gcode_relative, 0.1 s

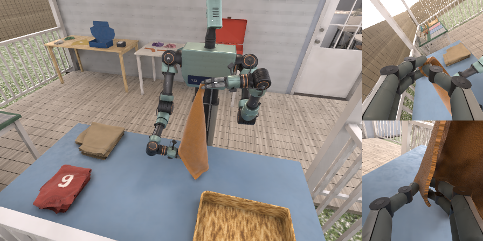R 443 -33 890, -22 94 -24, 93 28 25, 6, tips 0 -14 146, 12 10 147, -12 10 147. L 480 21 1380, 9 -98 -17, -82 2 -57, 0, tips 0 7 144, 12 -1 146, -12 -3 147. Base. Camera 1268 73 1761, -79 -16 -59, -20 98 1

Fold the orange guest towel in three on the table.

T1 G91 G1 X0.0 Y0.0 Z0.0 A0.0 B0.0 C0.0 S0.0
T1 M100 (thumb) 0.0 1.2 0.1
T1 M100 (index) 0.0 -2.4 0.0
T1 M100 (middle) 0.0 -1.4 0.0
T2 G91 G1 X0.0 Y0.0 Z0.0 A0.0 B0.0 C0.0 S0.1
